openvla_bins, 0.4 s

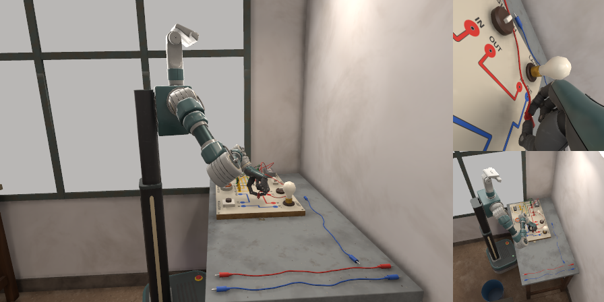R 146 206 1175, -3 96 -29, 100 0 -8, 1, tips 17 35 106, 18 58 108, 7 44 64, -9 41 57, -21 40 52. Base. Camera 1323, -2 -98 -22

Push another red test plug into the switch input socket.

137 94 145 214 149 108 0 128 128 128 128 128 128 128 129 127 127 130 127 128 129 128 128 128 128
